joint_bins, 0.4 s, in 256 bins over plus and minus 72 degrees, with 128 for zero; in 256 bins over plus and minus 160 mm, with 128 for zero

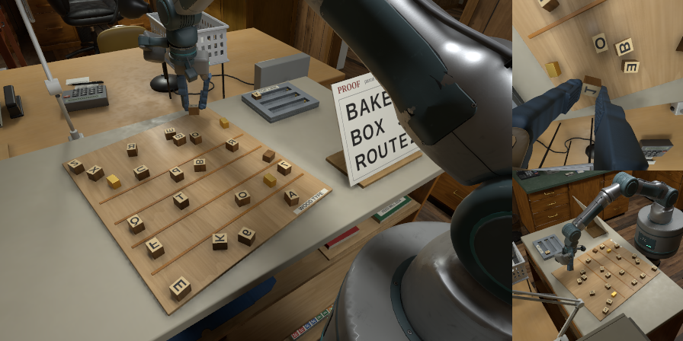R joints 8 58 62 -2 53 34, 762 -113 84, 10 -5 -99, 65 76 3, 26. Torso joints 222. Base. Camera 105 313 514, 51 -55 -66, -72 -70 3

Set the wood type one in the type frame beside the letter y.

141 131 124 119 132 166 47 128 128 128 128
